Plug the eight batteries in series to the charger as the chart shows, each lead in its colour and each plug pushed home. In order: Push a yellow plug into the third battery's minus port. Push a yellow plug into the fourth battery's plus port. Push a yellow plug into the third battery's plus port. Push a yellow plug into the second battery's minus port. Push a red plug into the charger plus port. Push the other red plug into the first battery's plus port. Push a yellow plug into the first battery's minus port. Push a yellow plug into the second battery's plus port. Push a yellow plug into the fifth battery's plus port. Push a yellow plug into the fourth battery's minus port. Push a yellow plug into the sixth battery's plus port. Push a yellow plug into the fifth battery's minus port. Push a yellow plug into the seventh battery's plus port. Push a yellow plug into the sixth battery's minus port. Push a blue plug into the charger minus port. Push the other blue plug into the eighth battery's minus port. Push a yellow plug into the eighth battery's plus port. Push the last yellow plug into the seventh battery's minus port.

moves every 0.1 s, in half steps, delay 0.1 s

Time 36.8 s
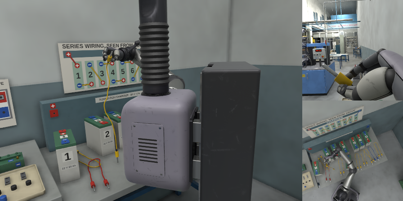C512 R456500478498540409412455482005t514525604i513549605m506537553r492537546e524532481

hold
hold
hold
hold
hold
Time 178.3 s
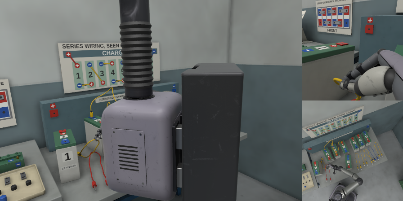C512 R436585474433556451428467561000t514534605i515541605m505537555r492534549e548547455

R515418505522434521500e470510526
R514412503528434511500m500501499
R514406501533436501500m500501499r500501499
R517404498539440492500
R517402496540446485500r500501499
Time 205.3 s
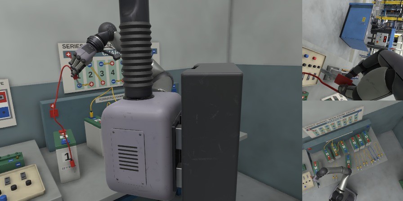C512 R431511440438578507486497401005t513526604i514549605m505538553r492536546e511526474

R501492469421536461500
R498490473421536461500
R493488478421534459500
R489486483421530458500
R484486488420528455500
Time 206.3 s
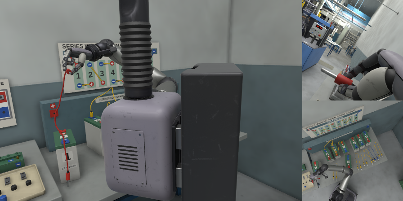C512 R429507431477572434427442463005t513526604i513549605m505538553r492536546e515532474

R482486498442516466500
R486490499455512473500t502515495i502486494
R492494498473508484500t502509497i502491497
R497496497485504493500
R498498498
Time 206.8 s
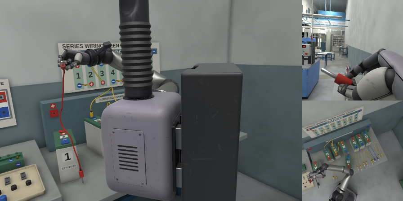C512 R426503431482546413412453492005t513526604i513549605m505538553r492536546e517534473

Ri501491497
hold
hold
hold
hold
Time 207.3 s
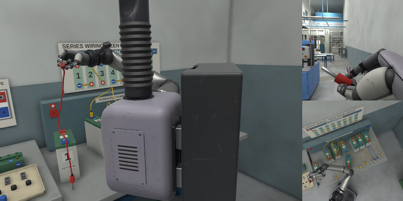C512 R426503431482544412412453494005t514526604i513549605m505538553r492536546e517535473

hold
hold
Rt500509498i502490497
hold
hold
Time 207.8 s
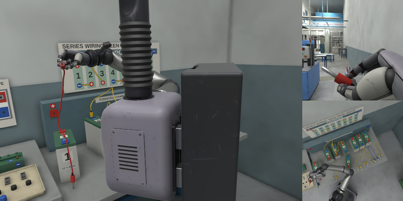C512 R426503431482544412412453494005t514526604i513549605m505538553r492536546e517535473

hold
hold
hold
hold
hold
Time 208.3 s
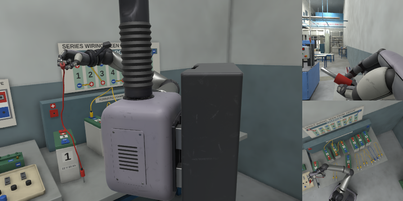C512 R426503431482544412412453494006t514525604i514549606m505538553r492536546e517535473

hold
hold
hold
hold
hold
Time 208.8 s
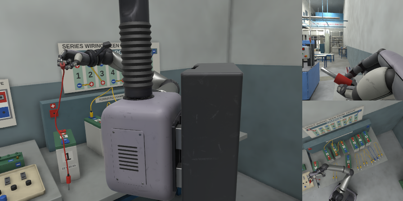C512 R426503431482544412412453494006t514525604i514549606m505538553r492536546e517535473

hold
hold
hold
hold
hold
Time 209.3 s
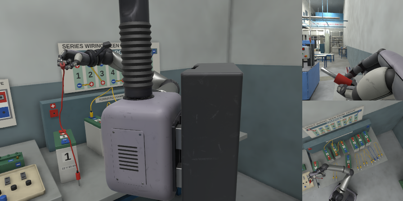C512 R426503431482544412412453494006t514525604i514549606m505538553r492536546e517535473

hold
hold
hold
hold
hold
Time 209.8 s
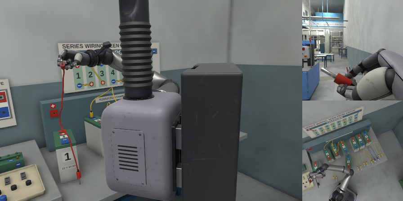C512 R426503431482544412412453494006t514525604i514549606m505538553r492536546e517535473

hold
hold
hold
hold
hold
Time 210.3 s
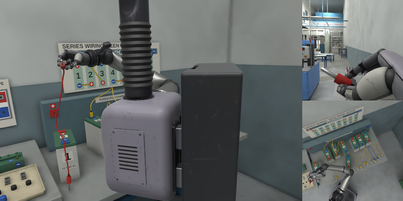C512 R426503431482544412412453494006t514525604i514549606m505538553r492536546e517535473

hold
hold
hold
hold
hold
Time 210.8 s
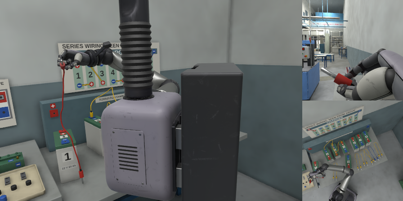C512 R426503431482544412412453494006t514525604i514549606m505538553r492536546e517535473

hold
hold
hold
hold
hold
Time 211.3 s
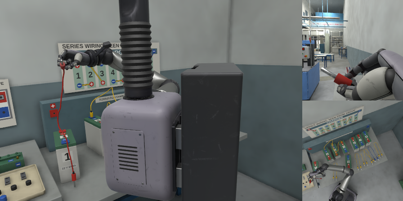C512 R426503431482544412412453494006t514525604i514549606m505538553r492536546e517535473

hold
hold
hold
hold
hold
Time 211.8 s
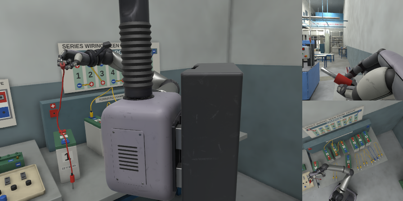C512 R426503431482544412412453494006t514525604i514549606m505538553r492536546e517535473

hold
hold
hold
hold
hold
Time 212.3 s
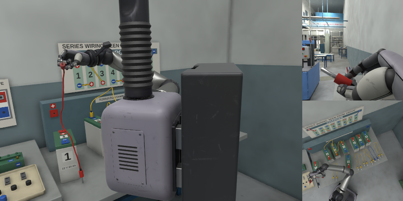C512 R426503431482544412412453494006t514525604i514549606m505538553r492536546e517535473

hold
hold
hold
hold
hold
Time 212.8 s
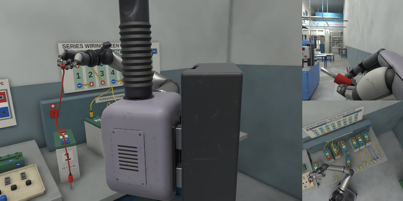C512 R426503431482544412412453494006t514525604i514549606m505538553r492536546e517535473

hold
hold
hold
hold
hold
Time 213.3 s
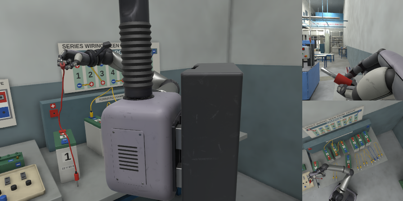C512 R426503431482544412412453494006t514525604i514549606m505538553r492536546e517535473

hold
hold
hold
hold
hold
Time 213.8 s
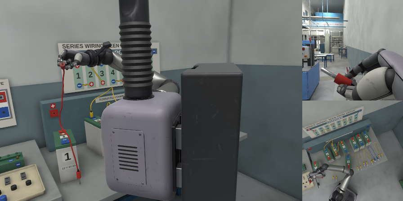C512 R426503431482544412412453494006t514525604i514549606m505538553r492536546e517535473

hold
hold
hold
hold
hold
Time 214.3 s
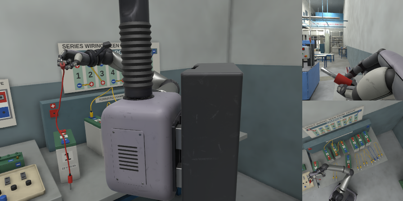C512 R426503431482544412412453494006t514525604i514549606m505538553r492536546e517535473

hold
hold
hold
hold
hold
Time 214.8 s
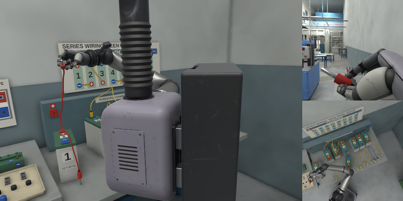C512 R426503431482544412412453494006t514525604i514549606m505538553r492536546e517535473

hold
hold
hold
hold
hold
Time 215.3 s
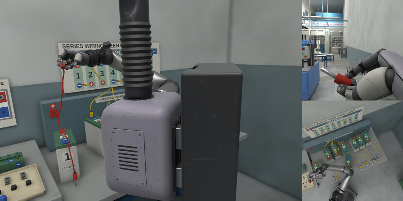C512 R426503431482544412412453494006t514525604i514549606m505538553r492536546e517535473

hold
hold
hold
hold
hold
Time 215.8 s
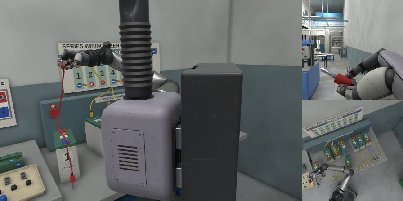C512 R426503431482544412412453494006t514525604i514549606m505538553r492536546e517535473

hold
hold
hold
hold
hold
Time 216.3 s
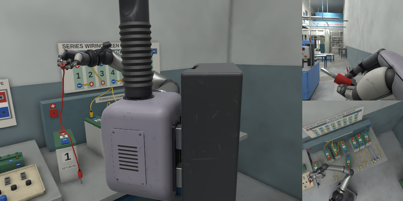C512 R426503431482544412412453494006t514525604i514549606m505538553r492536546e517535473

hold
hold
hold
hold
hold
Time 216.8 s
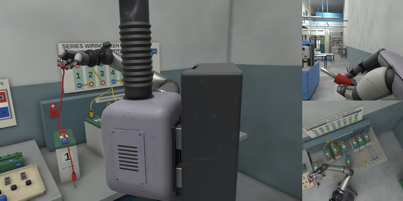C512 R426503431482544412412453494006t514525604i514549606m505538553r492536546e517535473

hold
hold
hold
hold
hold
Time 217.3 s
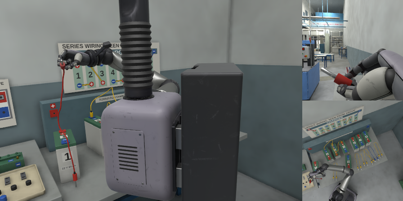C512 R426503431482544412412453494006t514525604i514549606m505538553r492536546e517535473

hold
hold
R493496505494504501500
R486492515485508501500
R474486531470516504500
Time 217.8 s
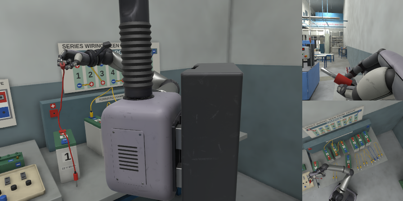C512 R426503431482544412412453495006t514525604i514549606m505538553r492536546e517535473

R465482545458522505500
R454476557443530506500
R448476566433536505500
R443484571428542502500
R442496573425546495500t500512496i502488495
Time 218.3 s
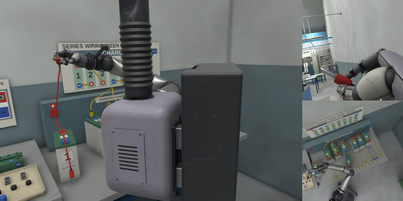C512 R419498440467515407415453523006t514525604i514549606m505538553r492536546e519537473

R444512575425550489500t500514495i502486494
R449526572424552481500t501516494i502484493
R451542571426552473500t501519493i502482492
R454554567427552467500t502521492i503481491
R456564566430552464500i503479490
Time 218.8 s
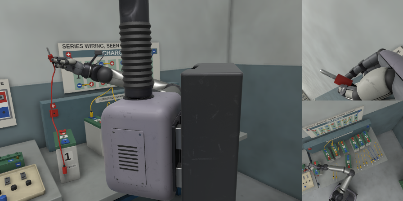C512 R407499455437475426428483567005t513526604i514548605m505538553r492536546e520539472

R459568564434552458500t504521492
R461574565437550453500
R463578563442548450500
R467580562446544447500
R467582562451540446500
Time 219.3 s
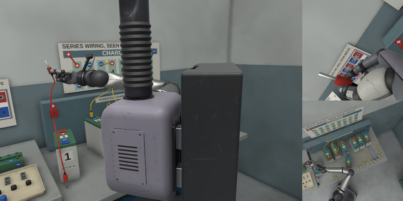C512 R397512471410472467458536583004t511526604i514548605m505538553r492536546e517536473

R470584561453536444500t506521492
R472588559457534445500
R475592556459532444500
R477596554461528444500
R480602553461524444500
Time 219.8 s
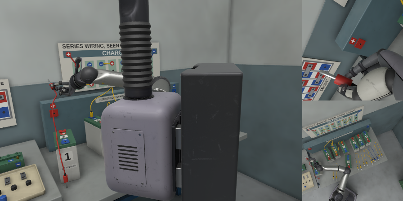C512 R391531485400502496499570571005t513526604i514548605m505538553r492536546e506531475

R480606553462520442500
R480610553462518442500
R478610552462516442500
R470600559467514454500
R463586563477510466500
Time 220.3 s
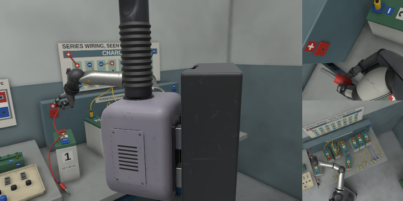C512 R387554496409542504538579548005t515526604i514548605m505538553r492536546e491526474

R464564559486506480500
R470542549
R483522531
hold
Rt502518494i502483493
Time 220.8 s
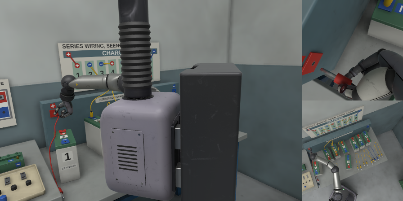C512 R381568507417556502552576538005t515526604i514548605m505538553r492536546e475526471

Rt502512497i501489496
R500498498t501509498i501492497
hold
hold
R505486487t500510497i501491497
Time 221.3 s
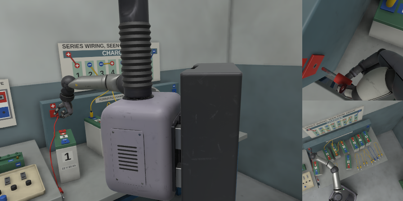C512 R380568508417556503552576538006t515525604i514549605m505538553r492536546e474526470

R512474476
R521452462
R528434449498500502500
R532418440497500503500
R534406434497500505500t500510497i502489496
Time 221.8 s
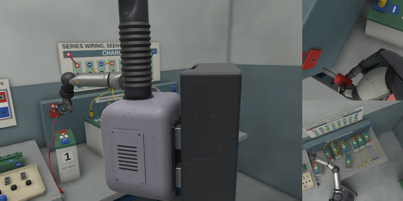C512 R383562503417555503552577537005t515526604i513549605m505538553r492536546e478524471

R532398433494500509500t500513496i502487495
R531394435491500510500t501515495i503485494
R533394436491500512500t501517494i503483493
R537396437489500514500t501519493i503481492
R542398434488500516500t502521492i504479490
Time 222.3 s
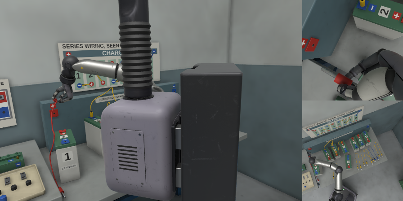C512 R389543491414550501548581534005t514526604i514549605m505538553r492536546e487519472

R548402433485498519500
R553408430485498521500
R559412429485500521500
R564418426485500521500
R568422427484500523500
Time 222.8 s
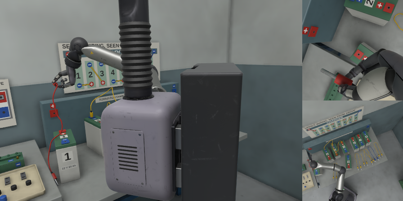C512 R398523477408539496536589526005t513526604i513549605m505538553r492536546e496518473

R573430424483500523500
R578434426483498523500
R584442427485498521500
R591450433485498519500
R601466443489500514500
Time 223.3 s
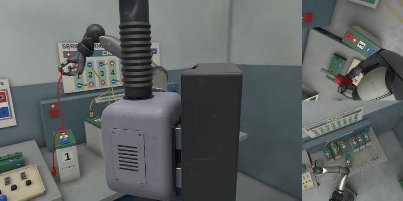C512 R413509463403523493522596515005t513526604i513549605m505538553r492536546e506521474

R610486459
R606518477498500502500
R594548495503498495500
R565578513509498488500
R535596528512500482500
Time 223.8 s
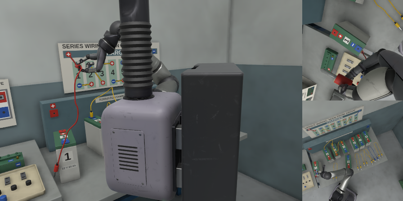C512 R434507456402517492516598511005t513526604i513549605m505538553r492536546e517531473

R502602544513500480500
R477596558513500480500t503518494i503483493
R460588569513500478500t502511496i502489496
R448580574515500479500t502514495i502487495
R440576575515500481500t502516495i503485494
